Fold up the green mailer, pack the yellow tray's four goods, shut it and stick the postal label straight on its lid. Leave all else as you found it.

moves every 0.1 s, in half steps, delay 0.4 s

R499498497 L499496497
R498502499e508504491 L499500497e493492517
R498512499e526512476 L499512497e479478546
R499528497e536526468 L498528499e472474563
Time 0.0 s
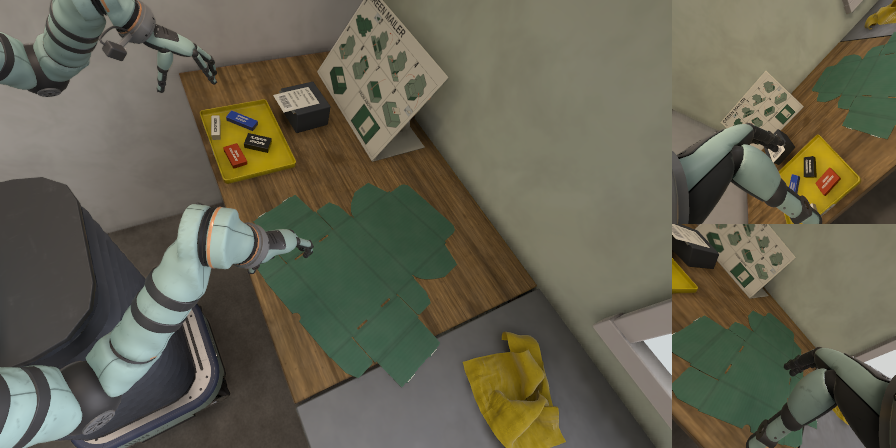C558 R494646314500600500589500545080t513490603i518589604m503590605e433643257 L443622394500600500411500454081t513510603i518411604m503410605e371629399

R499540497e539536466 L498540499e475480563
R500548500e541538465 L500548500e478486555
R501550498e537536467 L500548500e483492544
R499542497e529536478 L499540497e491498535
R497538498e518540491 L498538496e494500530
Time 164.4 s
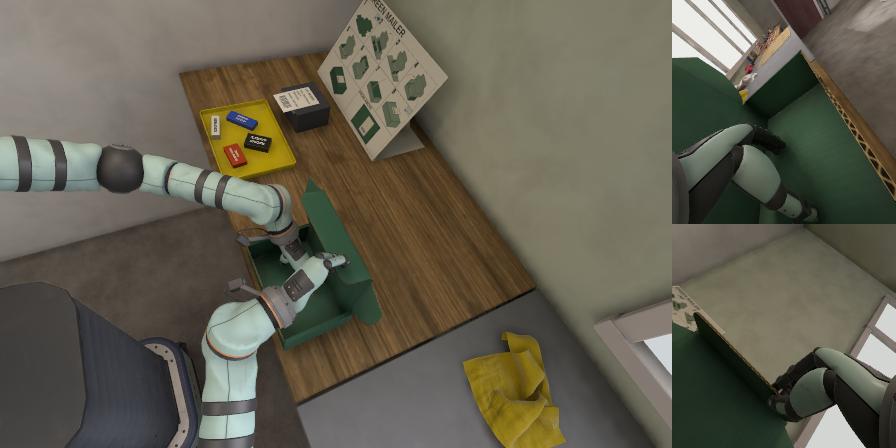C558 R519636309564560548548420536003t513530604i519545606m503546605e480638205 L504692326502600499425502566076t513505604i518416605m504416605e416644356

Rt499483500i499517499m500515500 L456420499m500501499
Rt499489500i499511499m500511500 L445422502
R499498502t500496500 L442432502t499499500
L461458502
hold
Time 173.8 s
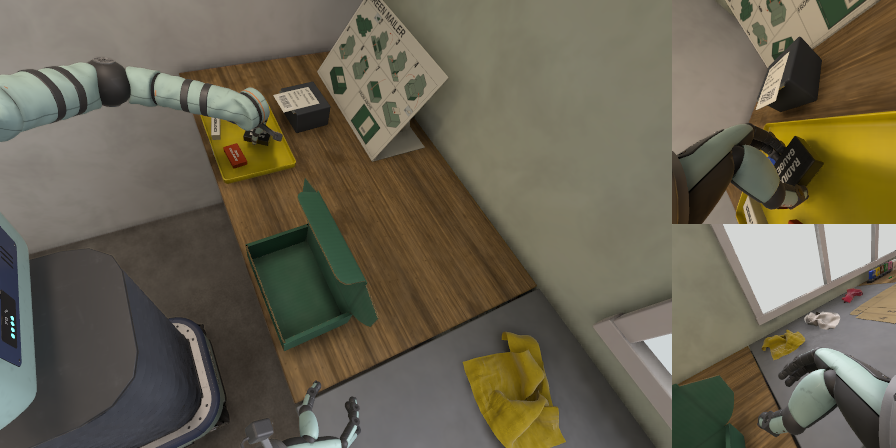C558 R520648259527547584591516463046t513510604i518569606m503569605e451644168 L470681425483598503482500402039t513487604i518435605m503435605e398633403

L505494423499552502500
L505498423499552502500
L505498423499554502500
L505498423498554499500
L504496425498554499500
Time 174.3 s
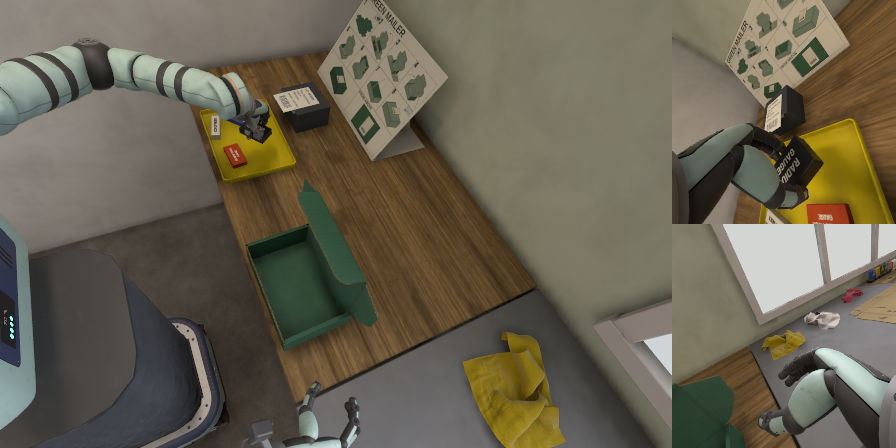C558 R520648259527547584591516463046t513510604i518569606m503569605e451644168 L472666408486598510444501417039t513487604i518435605m503435605e393628407

L502496424498552499500
L503498422498552499500
L505498423499554502500
L506498426499554502500
L504498425498552499500
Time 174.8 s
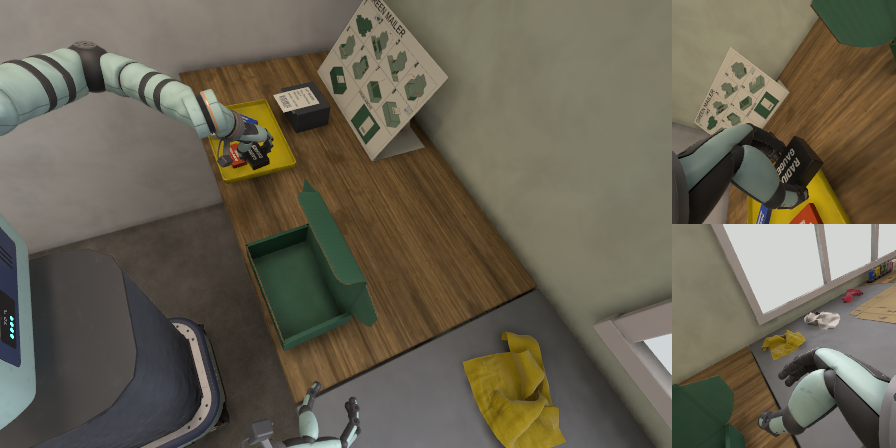C558 R520648259527547584591516463046t513510604i518569606m503569605e451644168 L474665388492598516411500454039t513487604i518435605m503435605e391630406

L505498423498552499500
L504496425498554499500
L505496423498554499500
L510498419500552500500
L518498413500550500500
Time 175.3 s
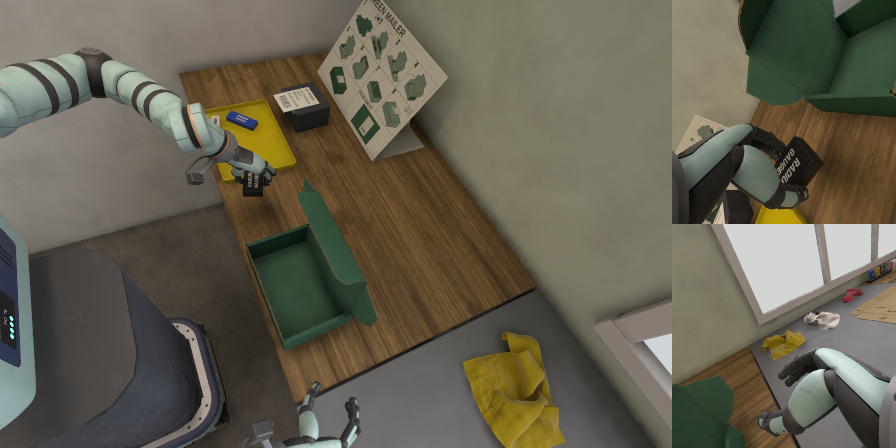C558 R520648259527547584591516463046t513510604i518569606m503569605e451644168 L476665367500598518400500503039t513487604i518435605m503435605e394632405

L530500406497546501500
L539500402497540501500
L545500403500534500500
L547500404500532500500
L547500404498532499500t500483497e571512433
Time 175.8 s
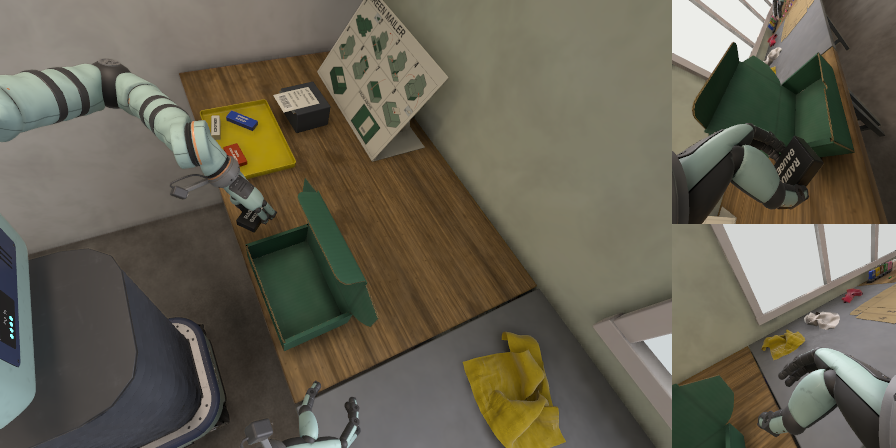C558 R520648259527547584591516462046t513510604i518569606m503569605e451644168 L480665344509598516413500550039t513487604i518435605m503435605e407635399

L545506408498530499500
L544512412498528499500
L540530435498522499500
L532556470499512497500
L524576499
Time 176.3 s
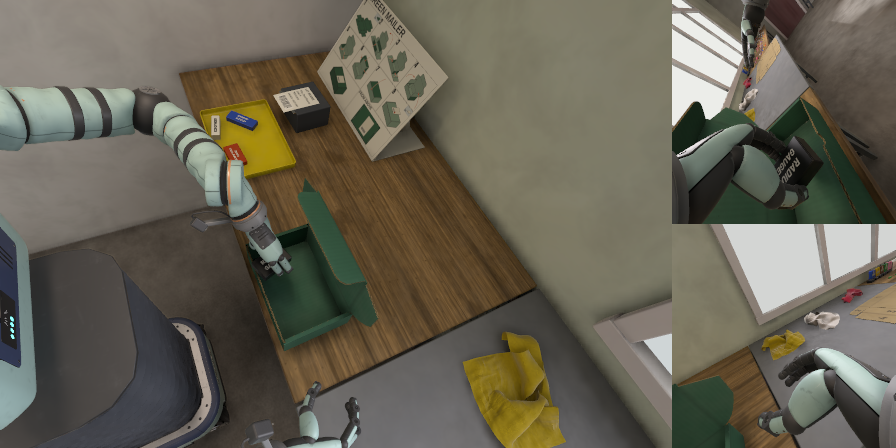C558 R520648259527547584591516462046t513510604i518569606m503569605e451644168 L493667317512599512434499575039t513487604i518435605m503435605e428637382

L519582512
L513570510
L504550505
L498526503
L496508502
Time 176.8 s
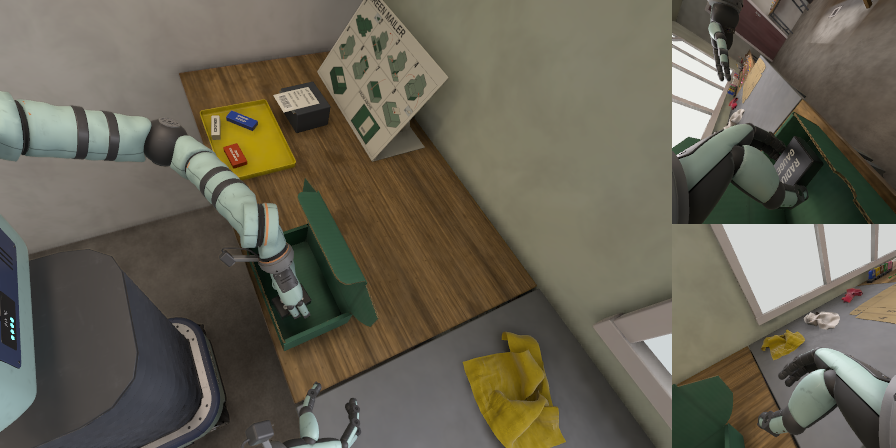C558 R520648258527547584591516463046t513510604i518569606m503569605e451644168 L503681306514599510446500584039t512487604i518435605m503435605e432644370

L498500503
hold
hold
hold
hold
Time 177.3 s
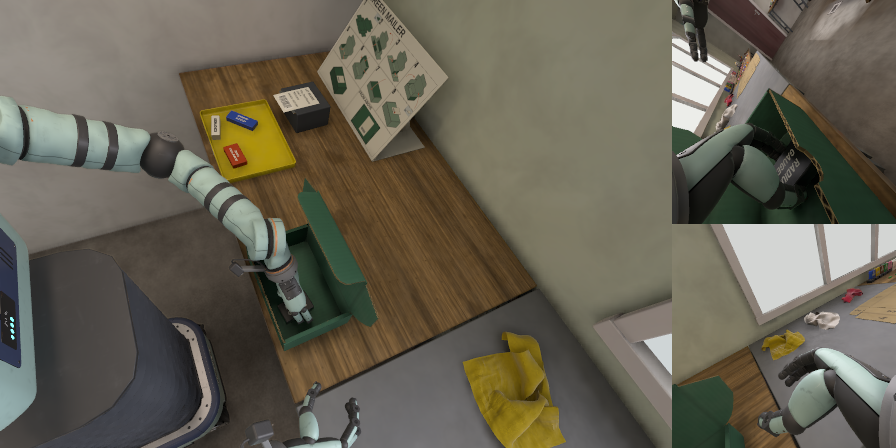C558 R520648258527547584591516463046t513510604i518569606m503569605e451644168 L504691307515598510445500584039t512487604i518435605m503435605e430647369

L498496503
hold
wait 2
Lt500491499i500505499m500503499
Lt500499500i500501500m500501500
Lt500501500i500499500m500499500
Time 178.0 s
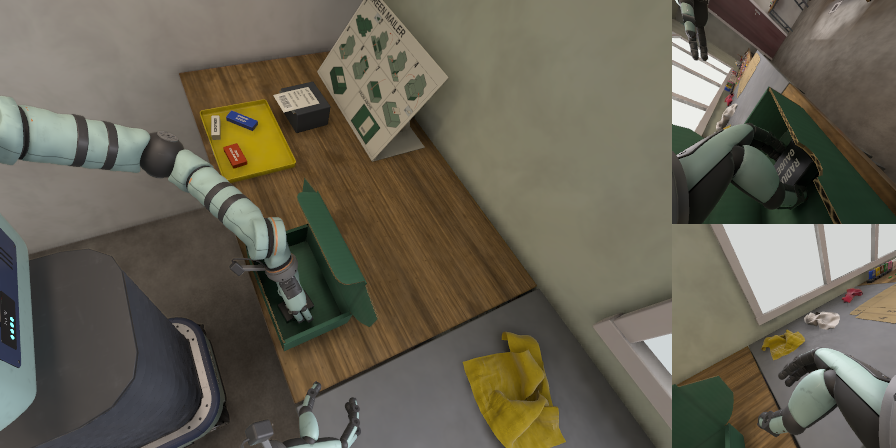C558 R520648258527547584591516463046t513510604i518569606m503569605e451644168 L505691307515598510445500584041t512488604i518435605m503434605e430647369

Lt500501500i500498500m500498500
Lt500502500i500498500m500497500
Lt500502500i500497500m500497500
Lt500508500i500492500m500492500
Lt500506500i500493500
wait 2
L496480500
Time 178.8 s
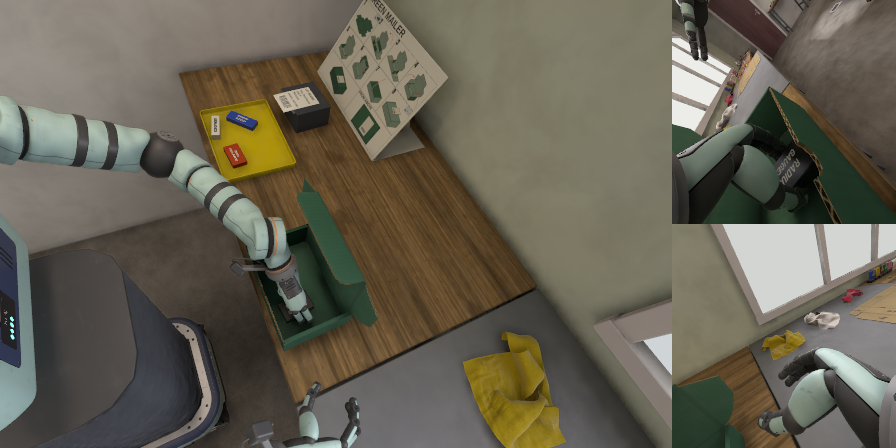C558 R520648258527547584591516463046t513510604i518569606m503569605e451644168 L505691307515598510445500584050t512492605i518430605m503430606e430647369

L491448499
L483418497
L475400492
L462410516499494502500
L448436562497486501500
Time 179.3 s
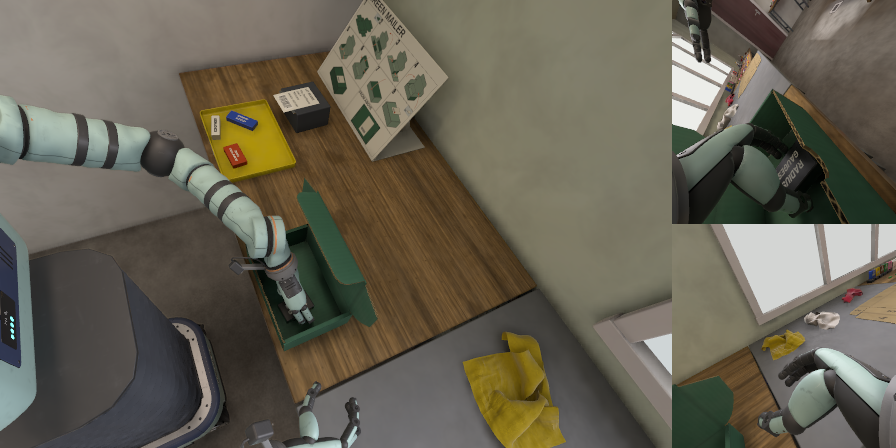C558 R520648258527547584591516463046t513510604i518569606m503569605e451644168 L504686307515598510445500584058t512496605i518425605m503425606e431645370

L439462596497480501500e435492580
L434480615496478502500e416496582
L436490620496476502500e404492580
L437494621496474502500
L440494620496468502500
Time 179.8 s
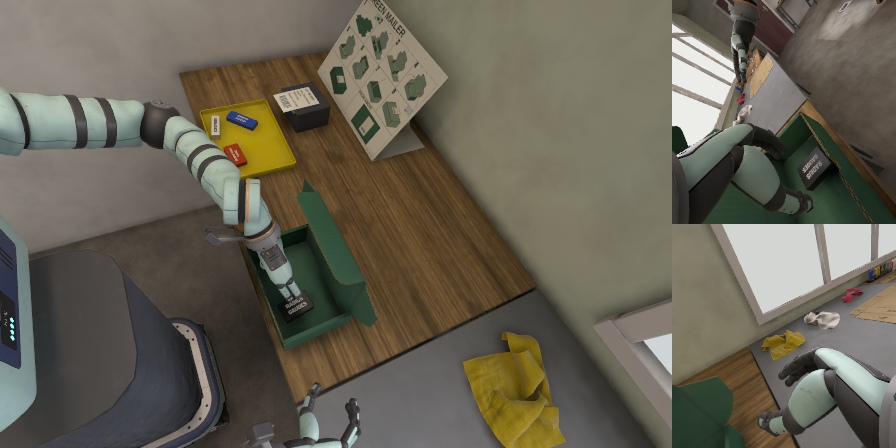C558 R520648258526547584591516463046t513510604i518569606m503569605e451644168 L493667318514598510437501578058t512496604i518425605m503425606e424638385

L446498619496458502500
L452498616495452504500
L461500610493448503500
L467500604493446503500e426480518
L466500601493446503500
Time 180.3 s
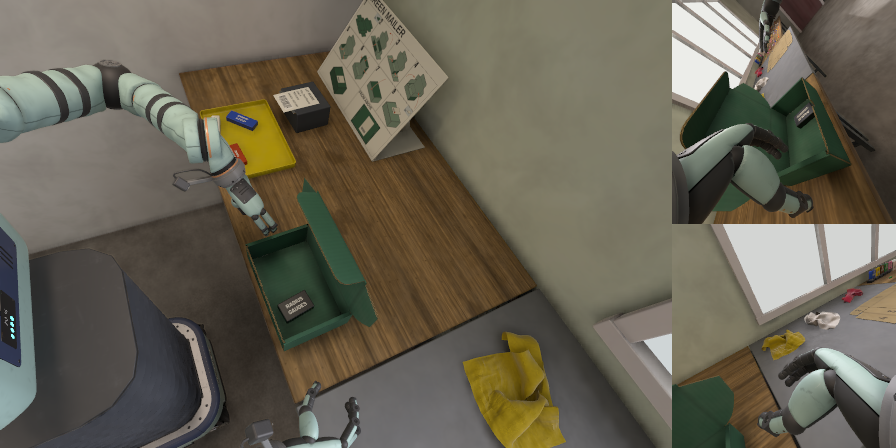C558 R520648259526547584591516463046t513510604i518569606m503569605e451644168 L477665351511599509417504556058t512496604i518425605m503425606e396633404

L466500601496446502500
L466498601496446502500
L466498601494446501500
L466500601494446501500
L466508597494448501500
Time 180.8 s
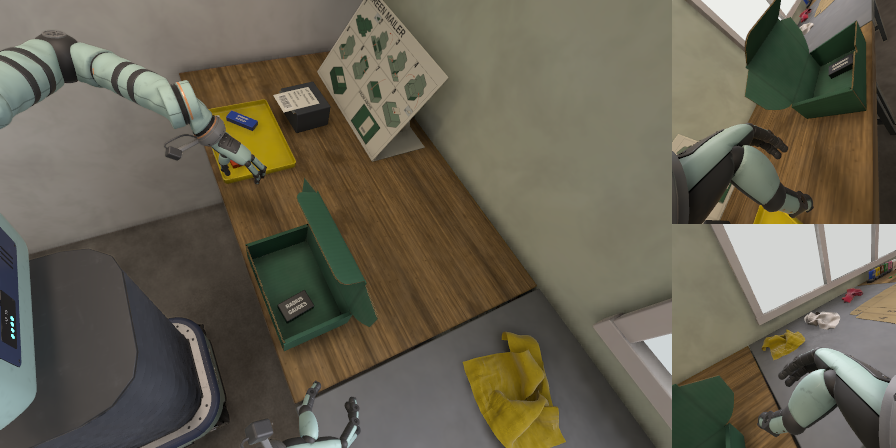C558 R520648259526547584591516463046t513510604i518569606m503569605e451644168 L468666377505600506401504514058t512496604i518425605m503425606e378627409

L469524593494450501500
L477544572496462502500
L487568537499480502500
L494564510
L498530499
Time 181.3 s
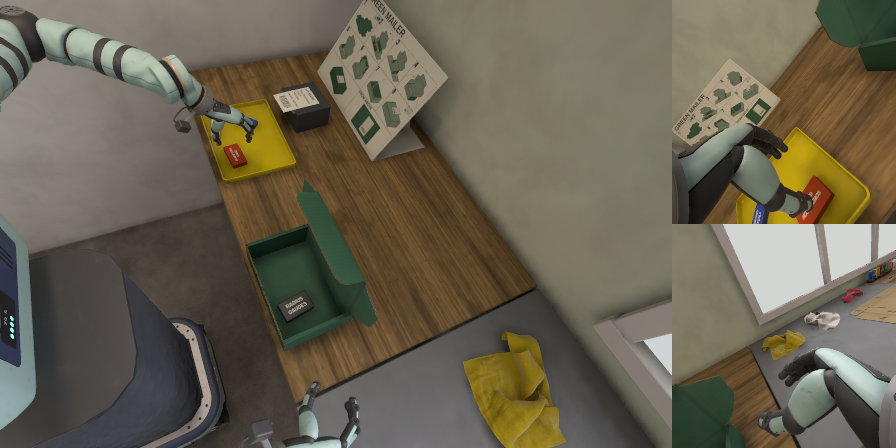C558 R520648259527547584591516463046t513510604i518569606m503569605e451644168 L458668407501600500409501459058t512496604i518425605m503425606e363618410

hold
hold
hold
hold
hold
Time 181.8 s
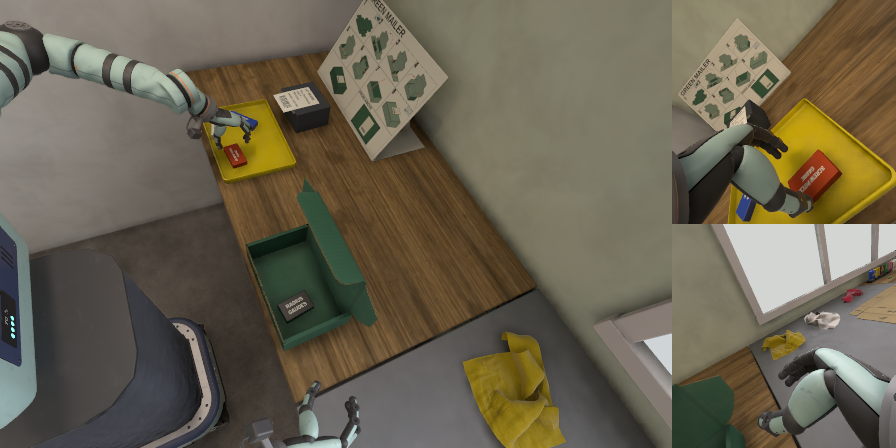C558 R520648259527547584591516463046t513510604i518569606m503569605e451644168 L456680412500600500413500451058t512496604i518425605m503425606e362625408

hold
L499498497
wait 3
L498516499500498500500
L497534501
L497534501
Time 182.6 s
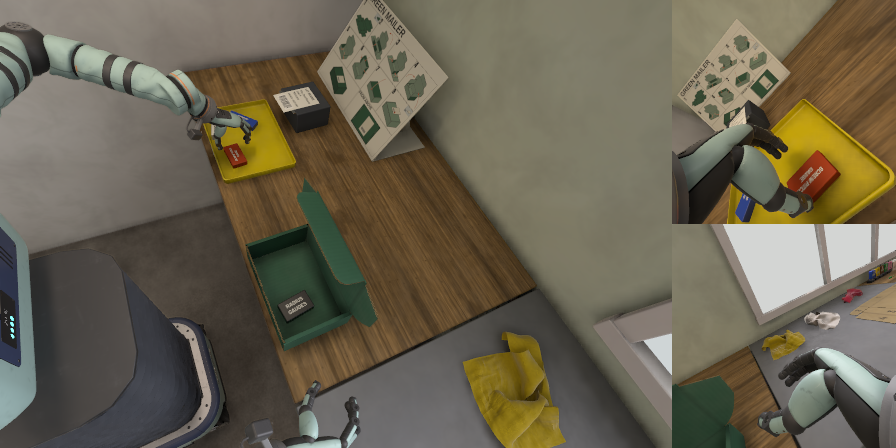C558 R520648259527547584591516463046t513510604i518569606m503569605e451644168 L457680412500600500413500452058t512496604i518425605m503425606e363625408

L498528499
L498526499
L498524499
L498512499
hold
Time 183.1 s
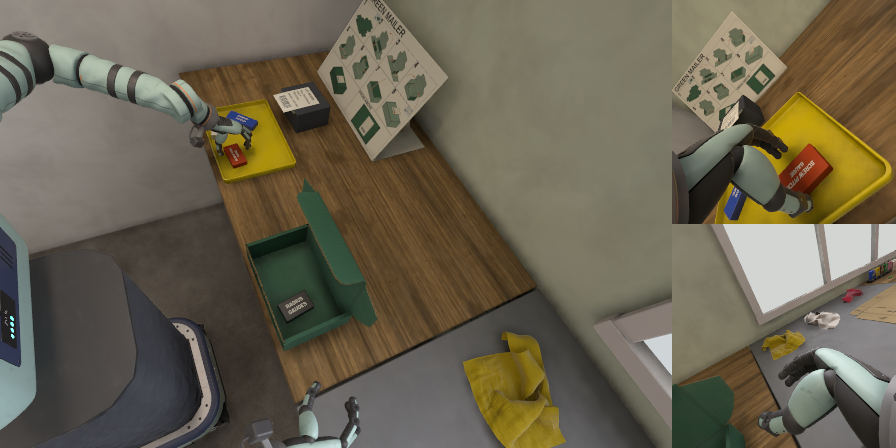C558 R520648259527547584591516463046t513510604i518569606m503569605e451644168 L456688412500600500413500451058t512496604i518425605m503425606e363630407

hold
Lt500497500i500504500m500503500
Lt500495500i500506500m500505500
Lt500495500i500506500
Lt500495500i500505500m500505500
Lt500496500i500505500m500505500
Lt500496500i500505500m500505500
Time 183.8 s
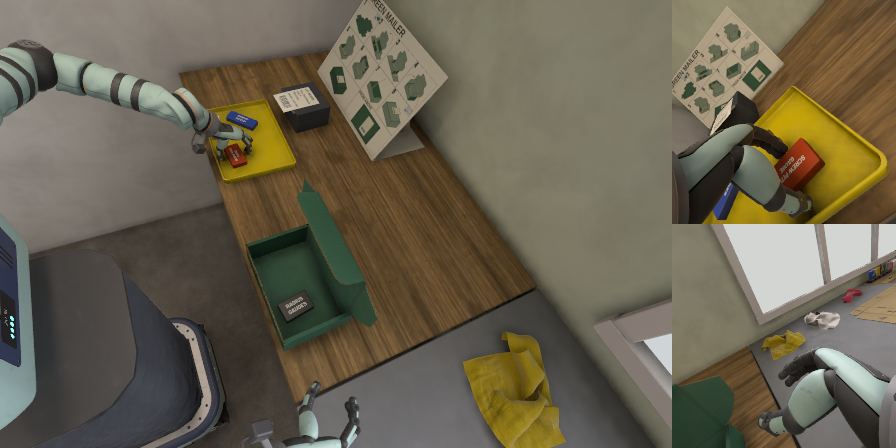C558 R520648259527547584591516463046t513510604i518569606m503569605e451644168 L456691412500600500413500451055t512495604i518427605m503426606e363632406

Lt500496500i500505500m500505500
Lt500496500i500505500m500506500
Lt500501500i500499500m500506500
Lt500499500i500501500m500501500
Lt501492499i500504499m500501499
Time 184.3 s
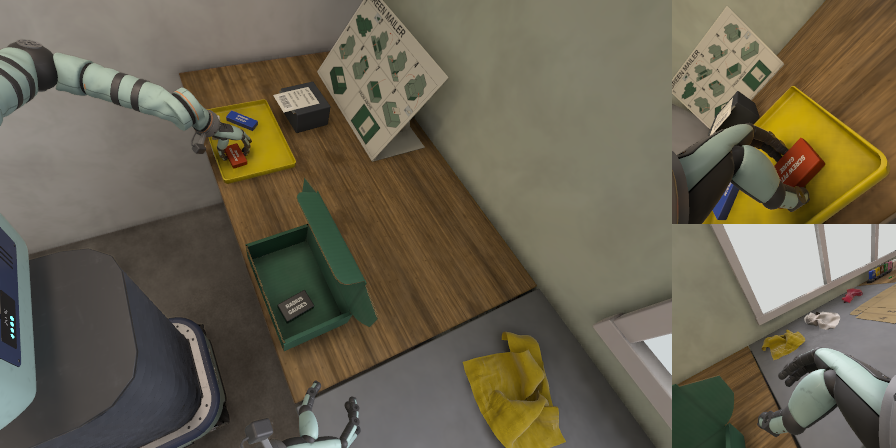C558 R520648259527547584591516463046t513510604i518569606m503569605e451644168 L456691412500600500413500451041t513488605i518435605m503434606e363632406

Lt501485498i499509499m500503499
L498492499t501482497i499510498m500505498
L498464499
L499432497t501483497i500512498m501507498
L503402488500506500500
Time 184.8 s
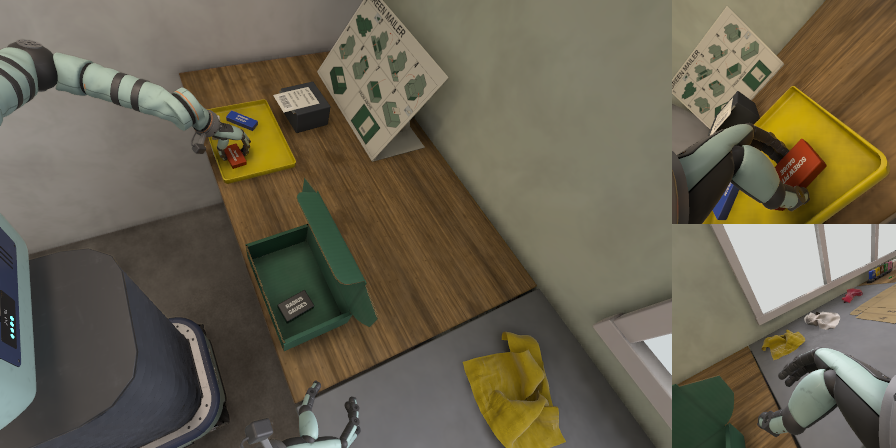C558 R520648259527547584591516463046t513510604i518569606m503569605e451644168 L456691412500600500413500451038t513488604i518437605m503437606e363632406

L507386474500514500500
L516414444500530500500
L527452413500546500500
L532478402499552502500
L531490399499554502500
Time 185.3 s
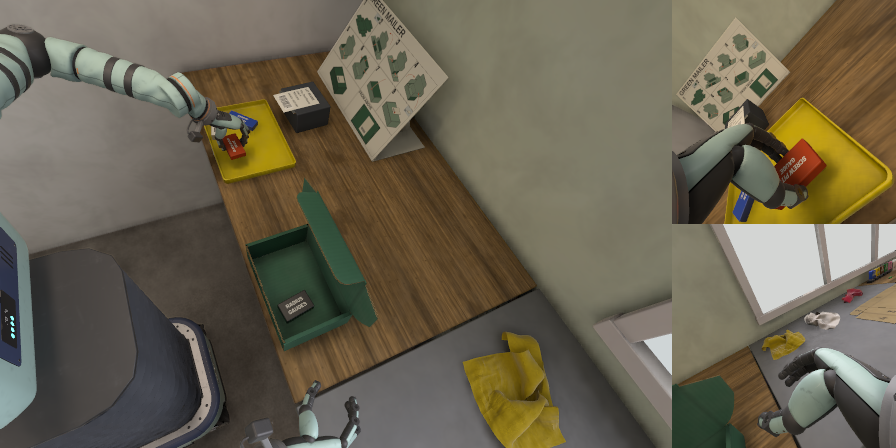C558 R520648259527547584591516463046t513510604i518569606m503569605e451644168 L457675410500600500411500454036t513487604i518438605m504437605e363620410

L532494398498554499500
L532496398498554499500e557540491
L532496398498554499500
L531496399498554499500
L531496399498554499500
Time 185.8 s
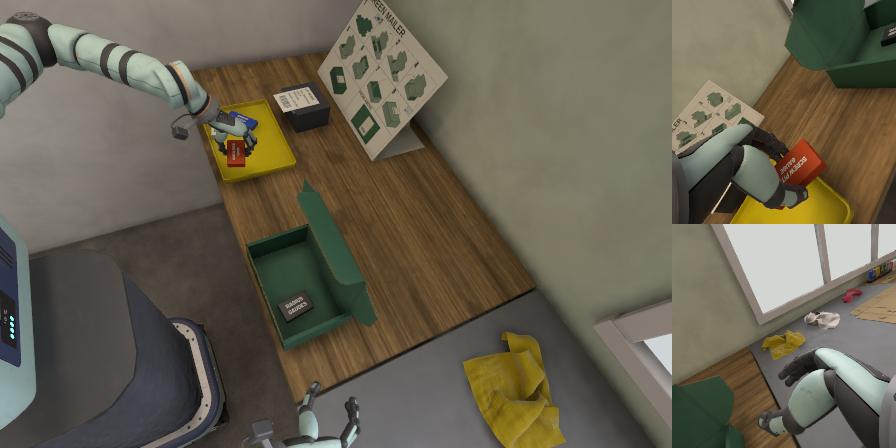C558 R520648259527547584591516463046t513510604i518569606m503569605e451644168 L465666387499600501400500496036t513487605i518438605m504437605e373623410

L532496398500554500500
L538498396500550500500
L542498394498546499500
L545500396498542499500e593526447
L549502401498536499500
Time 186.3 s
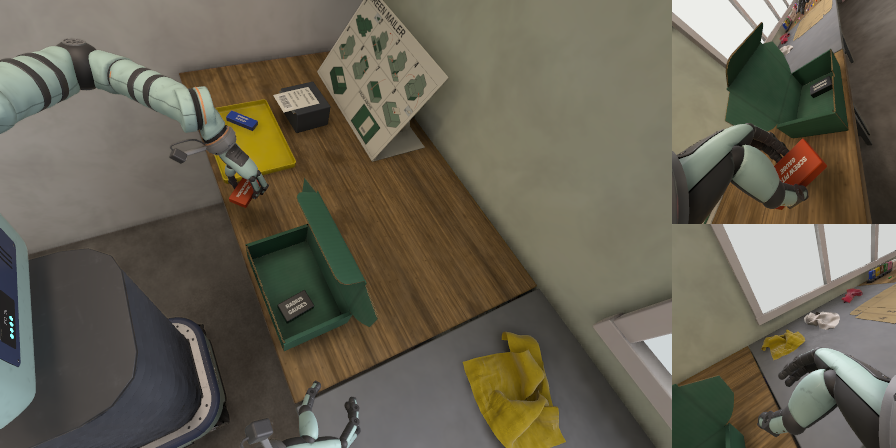C558 R520648259527547584591516462046t513510604i518569606m503569605e451644168 L474666359500600500411500546036t513487605i518438605m504437605e393631405

L549510408498530499500
L547522419500526500500
L538546450501518498500
L527568486
L521580508
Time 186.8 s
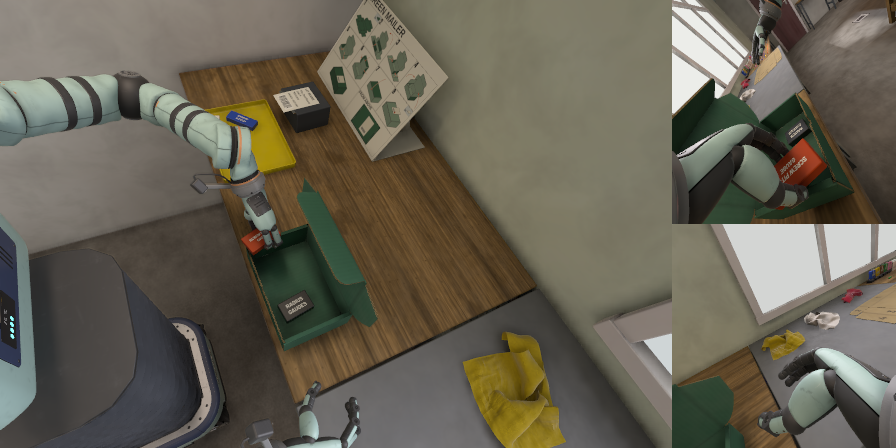C558 R520648259527547584591516462046t513510604i518569606m503569605e451644168 L487667331499600500436500577036t513487605i518438605m504437605e419636391

L516578512
L508560510
L501538506
L498516503498500499500
L496504502
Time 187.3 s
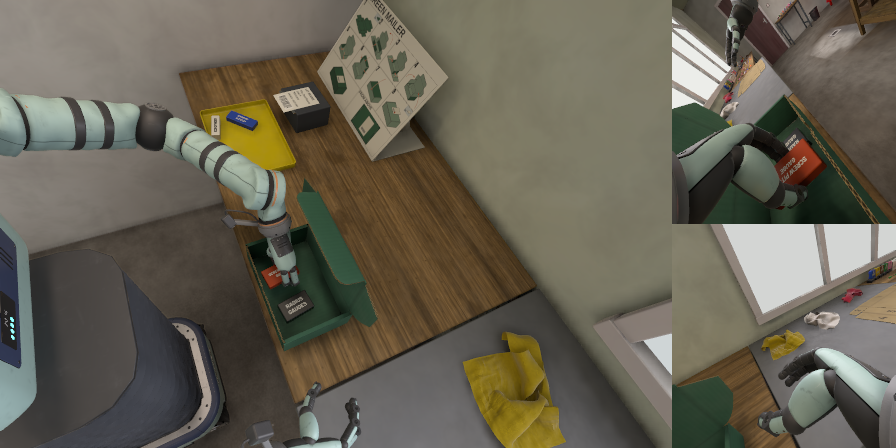C558 R520648258527547584591516463046t513510604i518569606m503569605e451644168 L496682322499600501445499584036t512487605i518438605m504437605e424643381

hold
hold
hold
hold
hold
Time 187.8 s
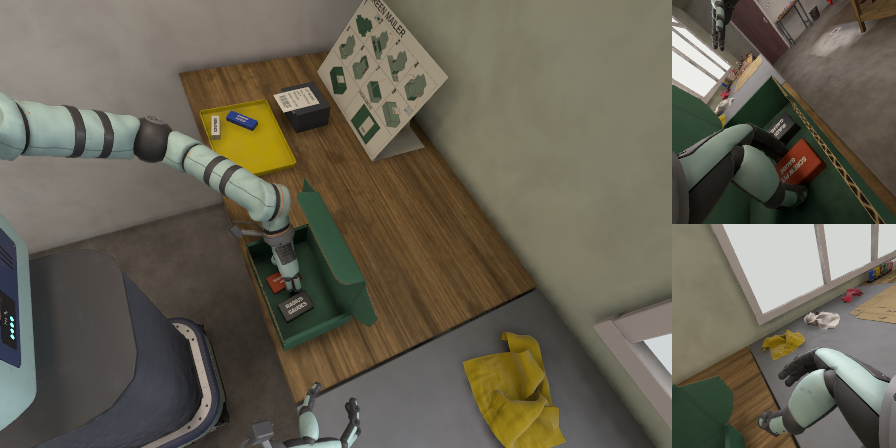C558 R520648258527547584591516463046t513510604i518569606m503569605e451644168 L497691323500600500445500584036t512487605i518438605m504437605e422647378

L498496503
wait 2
L497496501
hold
Lt501491499i500506499m500503500
Lt501500500i500501500m500501500
Lt500501500i500499500m500499500
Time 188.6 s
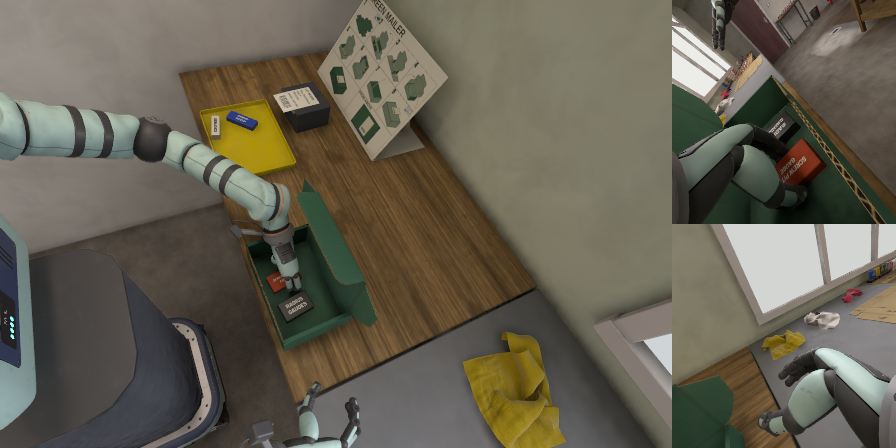C558 R520648259527547584591516463046t513510604i518569606m503569605e451644168 L497691323500600500445500584036t512487605i518438605m504437605e422647379

Lt500501500i500498500m500498500
Lt500501500i500498500m500497500
Lt500502500i500497500m500497500
Lt500506500i500492500m500493500
Lt500504500
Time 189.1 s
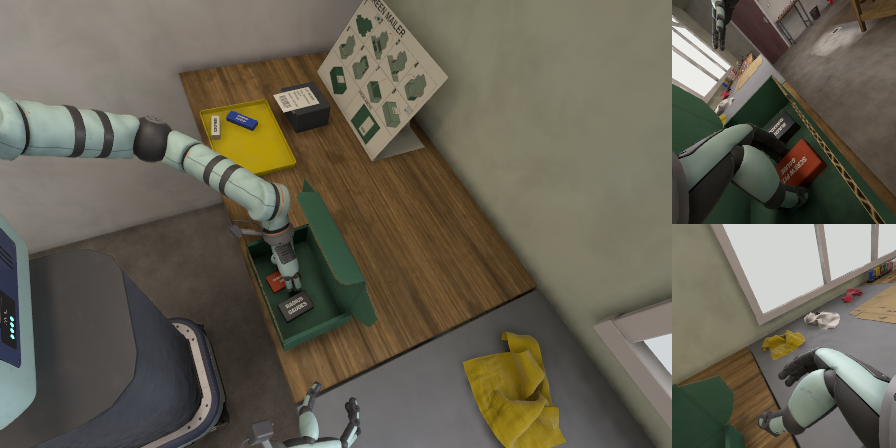C558 R520648259527547584591516463046t513510604i518569606m503569605e451644168 L497691323500600500445500584040t513489605i518436606m504436606e422647379

hold
Li499499500
L496480500
L492452498
L486424496
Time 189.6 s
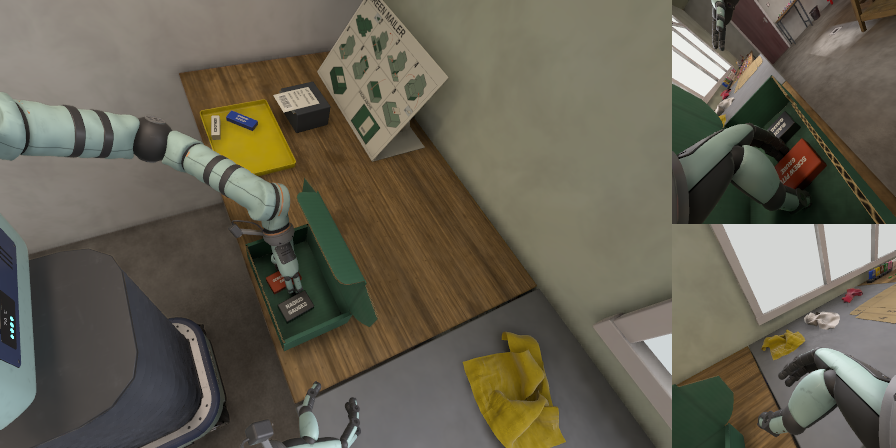C558 R520648258527547584591516463046t513510604i518569606m503569605e451644168 L497691323500600500445500584052t513493605i518428606m504429606e422647379

L476406493e508464526
L465410511500490500500e490466539
L449430549500474500500e457470558
L440454583499460502500e427476570
L437476602499452502500
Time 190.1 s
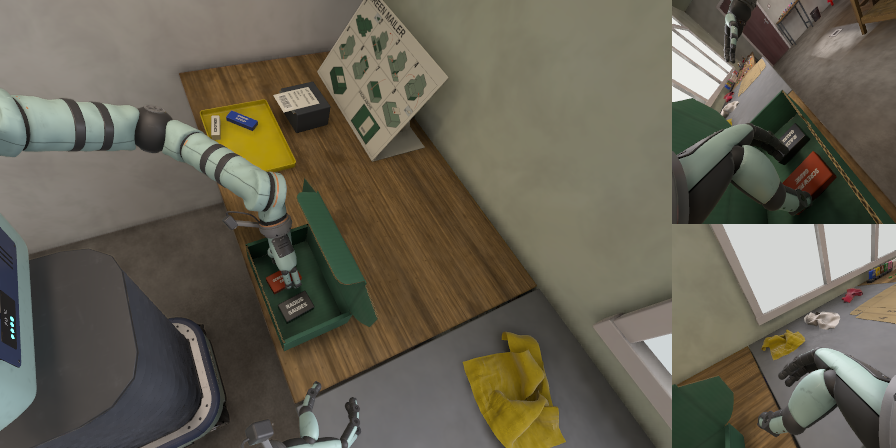C558 R520648259526547584591516463046t513510604i518569606m503569605e451644168 L494677322500600500445500584053t513494605i517428606m504428606e423641383

L444490611500448500500
L453494612500448500500
L462496608501448503500
L470498606501448503500
L476500605500448500500e432482519
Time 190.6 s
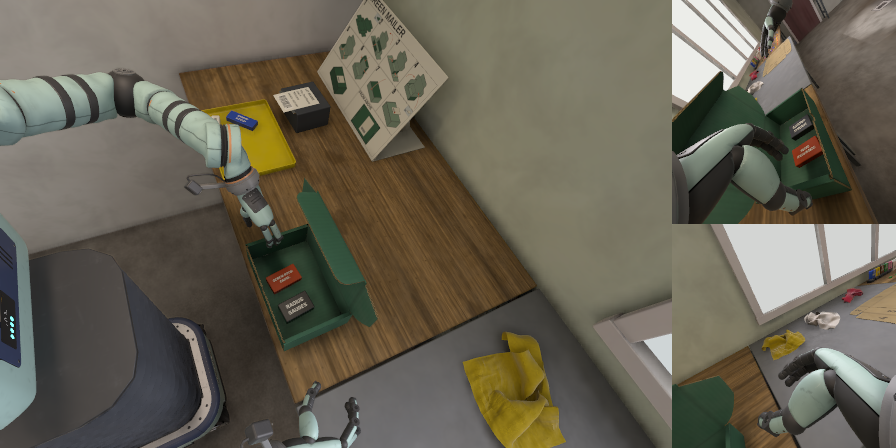C558 R520648259526547584591516463046t513510604i518569606m503569605e451644168 L480665344501600500418501558053t513494605i517428606m504428606e403634401

L476500605500448500500e438484513
L476498605502448501500
L476498605502448501500
L477500603502448501500
L477500603502448501500
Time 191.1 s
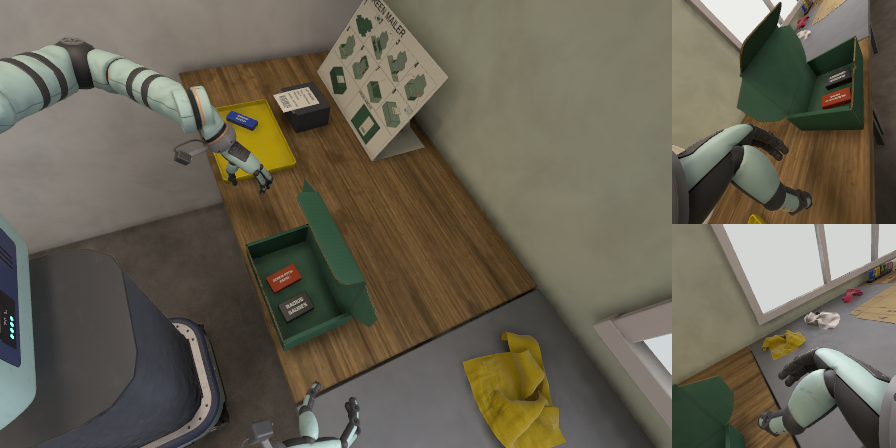C558 R520648259526547584591516463046t513510604i518569606m503569605e451644168 L472665373500600499401500511053t513494605i517428606m504428606e382628408

L477498603503448499500
L477498603501448498500
L477498603500448500500
L475500602502448501500
L477500603502448501500
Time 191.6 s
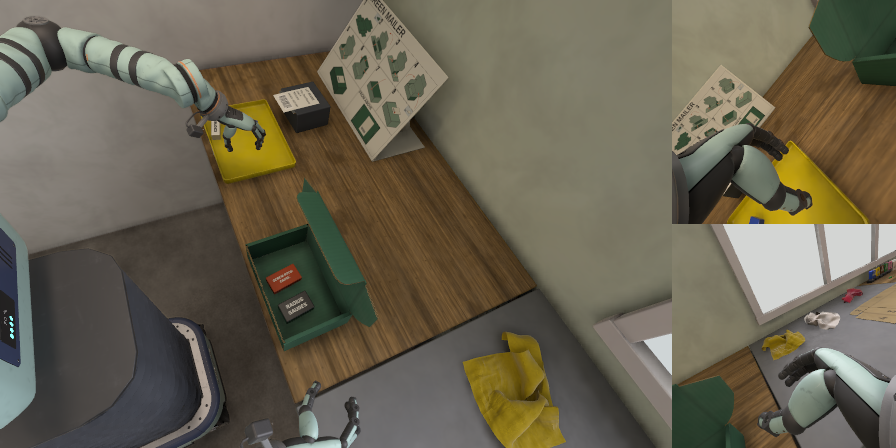C558 R520648259526547584591516463046t513510604i518569606m503569605e451644168 L466666400500600499406500467053t513494605i517428606m504428606e373622410

L476500605502448501500
L477508599502450501500
L478524592502452501500
L485546571502464501500
L492568533502482501500
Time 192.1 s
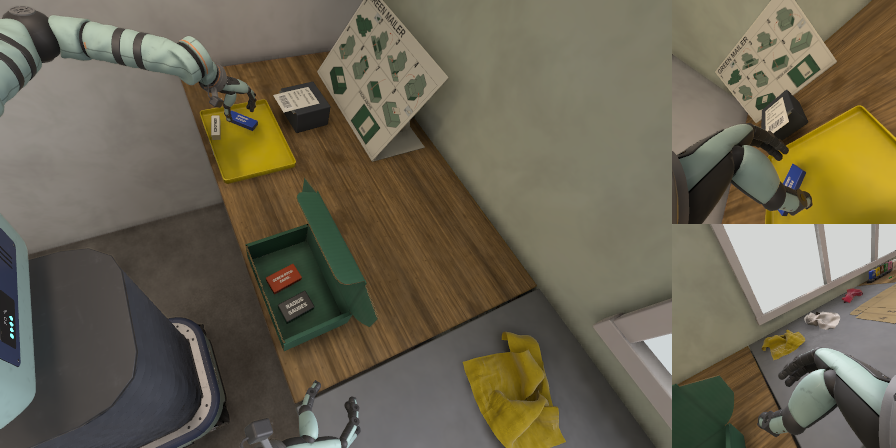C558 R520648259527547584591516463046t513510604i518569606m503569605e451644168 L460666429500600499433500426053t513494605i517428606m504428606e369618411

L498562508
L498530499
hold
hold
hold
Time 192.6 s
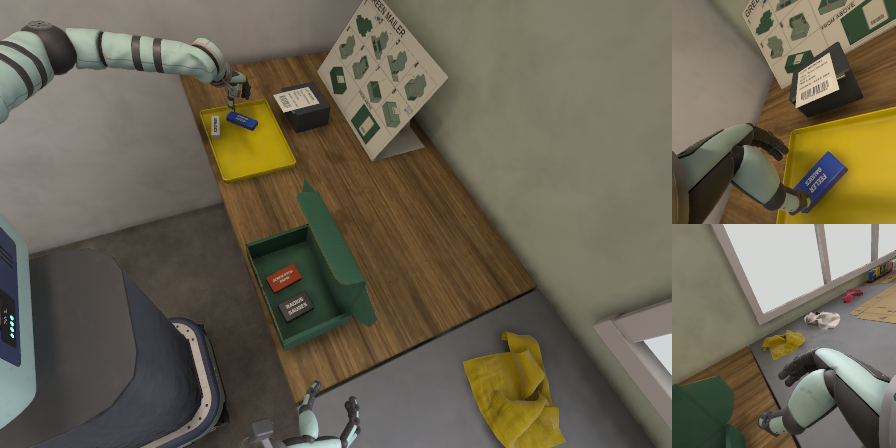C558 R520648259527547584591516463046t513510604i518569606m503569605e451644168 L456679447500600499460499408053t513494605i517428606m504428606e374625409

hold
hold
L499496497
hold
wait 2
L502516497501498498500t500498500m500501500
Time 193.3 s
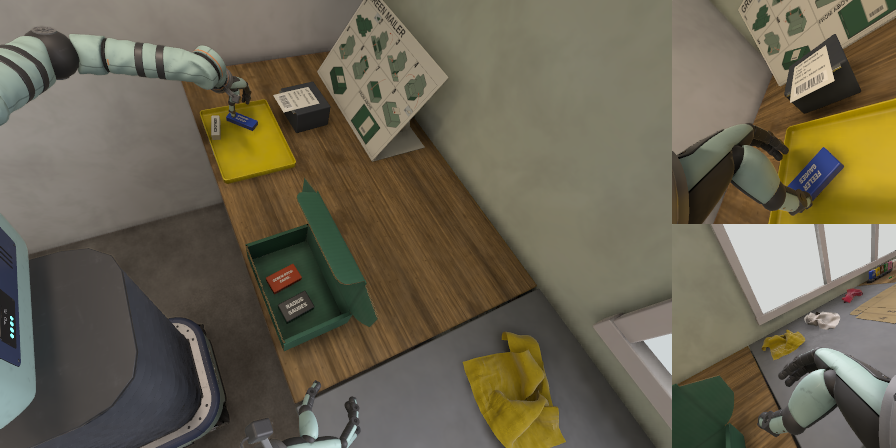C558 R520648259527547584591516463046t513510604i518569606m503569605e451644168 L456680447500600500459500409053t513494605i517428606m504428606e374626409

L503534495501494498500t500492500i500504500m500503500
L500536496t500498500i501500500m500501500
L499528497t500492499i500505499m500503499
L498526499500500500500t500503500i500499500m500499500
L498524499t500503500i500499500
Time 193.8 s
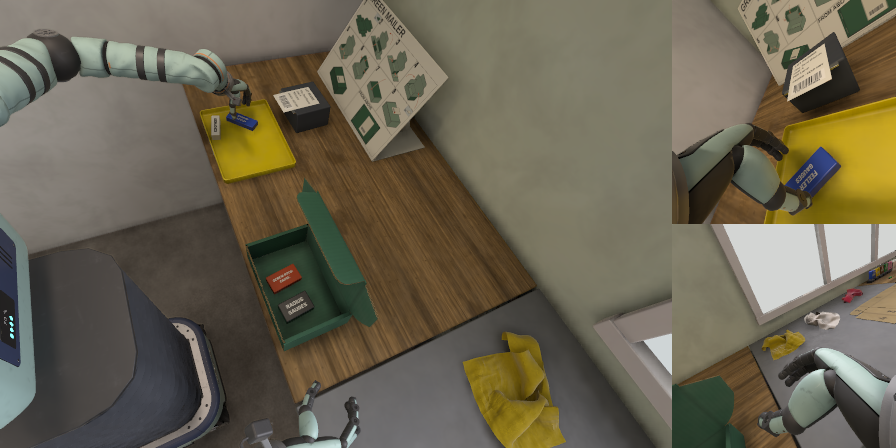C558 R520648259527547584591516463046t513510604i518569606m503569605e451644168 L457684446500600500461500408049t513491605i517429606m504429606e375629408

L498512499
hold
hold
hold
hold
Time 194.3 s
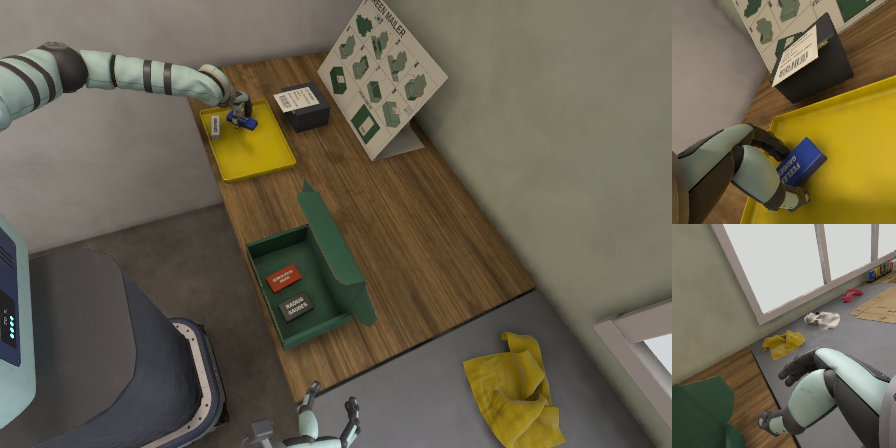C558 R520648259527547584591516463046t513510604i518569606m503569605e451644168 L457691446500600500462500408049t513491605i518430605m504429606e376632407

Lt500497500i500503500m500503500
Lt500495500i500505500m500505500
Lt500495500m500505500
Lt500496500i500505500m500505500
Lt500496500i500505500m500506500
Lt500496500i500505500m500506500
Lt500496500i500506500m500506500
Lt500496500i500506500m500506500
Lt500501500i500503500m500501500
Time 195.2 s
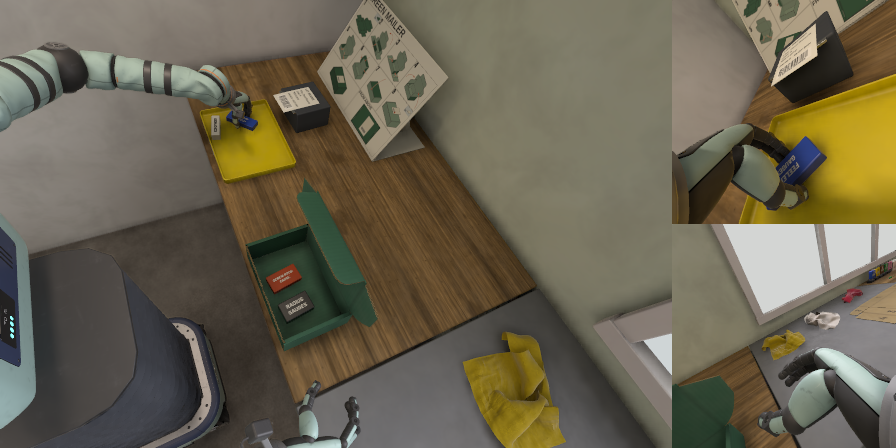C558 R520648259527547584591516463046t513510604i518569606m503569605e451644168 L457691446500600500462500408038t513486605i518436606m504435606e376632407

Lt500493499i500503499m500502499
L498498499t501486497i500506498m500503498
Lt501481496i500509497m500505498
L498492499t501483496i499510497
L499464497t501483496i499511497m500507498
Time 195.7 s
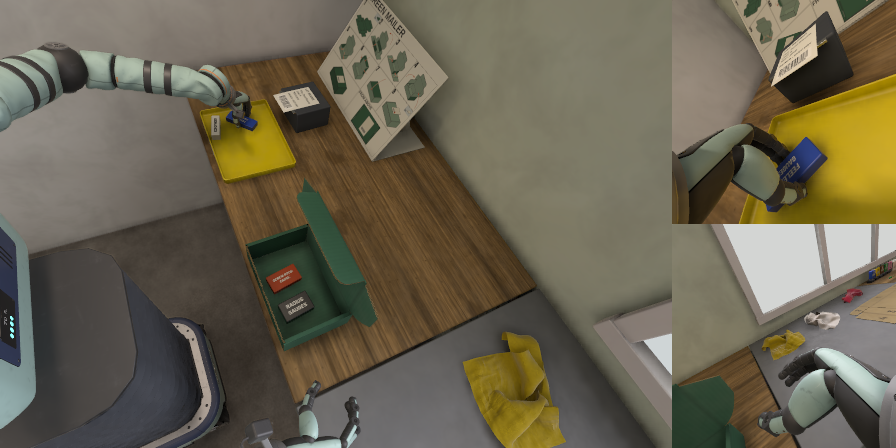C558 R520648259527547584591516463046t513510604i518569606m503569605e451644168 L457691446500600500462500408031t513485605i518441606m504441606e376632407

L500428496
L501398487500506500500
L504386470500516500500
L512414435500532500500
L518454406499546502500
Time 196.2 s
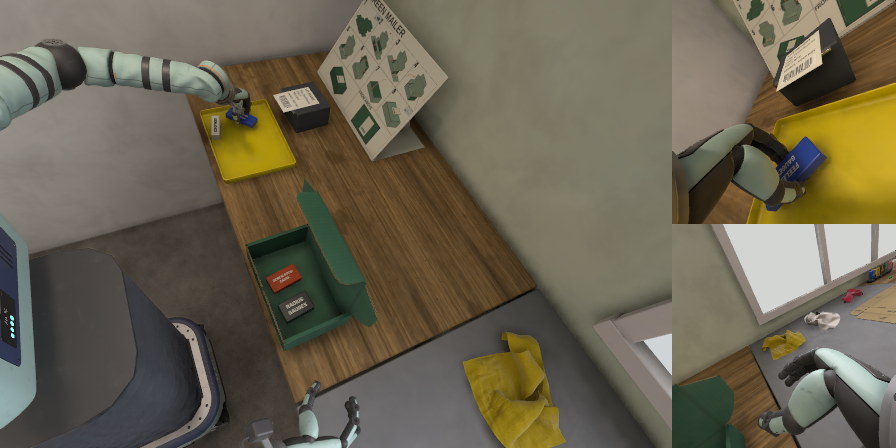C558 R520648259527547584591516463046t513510604i518569606m503569605e451644168 L457684446500600500462500408028t513482604i517442605m504442605e375629408

L523480394499554502500
L522492391498556499500
L522498391498556499500
L520498390498556499500
L521496389497556501500
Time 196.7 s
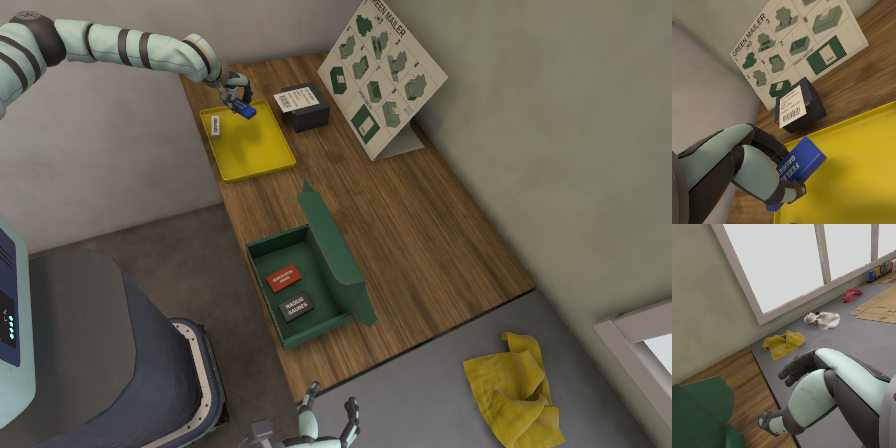C558 R520648259527547584591516463046t513510604i518569606m503569605e451644168 L461666427500600501434500425028t513482604i517442605m504442605e370620411

L523496390497554501500
L523498390498554499500
L523498390498556499500
L523496390498556499500
L521496389498556499500
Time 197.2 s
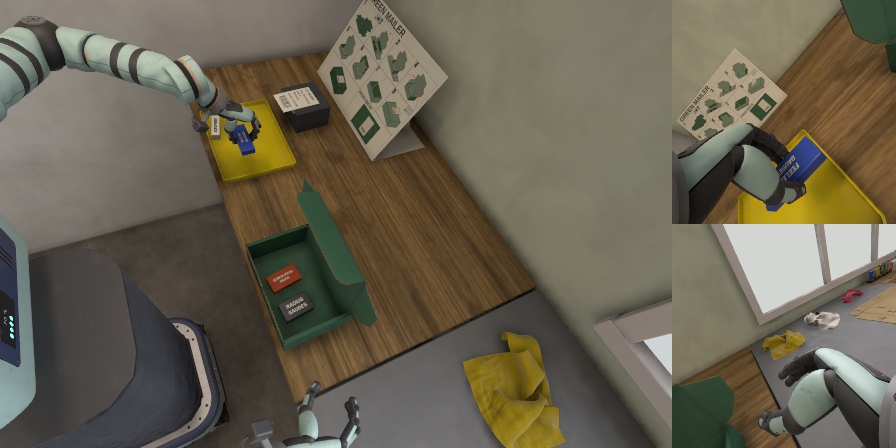C558 R520648259527547584591516463046t513510604i518569606m503569605e451644168 L467666397500600501405500468028t513482604i517442605m504442605e373623410

L521496389498556499500
L523496390498556499500
L525496391498556499500
L530498390500554500500
L539500390500552500500e593526456
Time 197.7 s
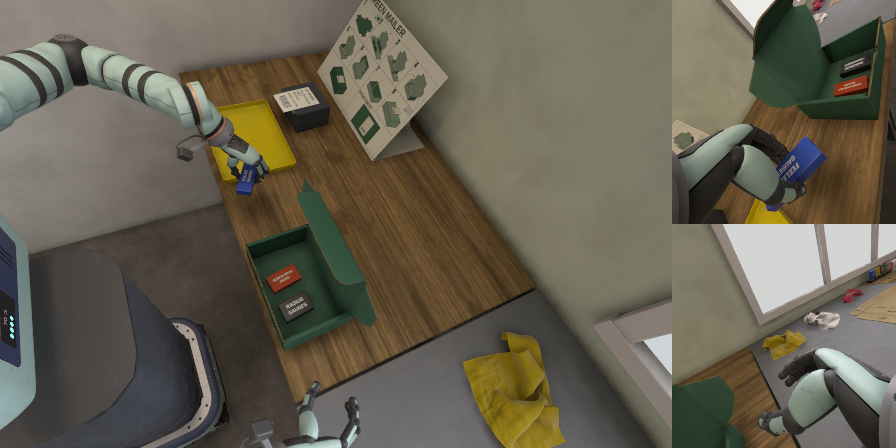C558 R520648259527547584591516463046t513510604i518569606m503569605e451644168 L473666367500600501402500520028t513482604i517442605m504442605e386629407

L544500393497552501500e595526445
L548502396497550501500
L549508405498544499500
L546530432499534497500
L543554461499522497500
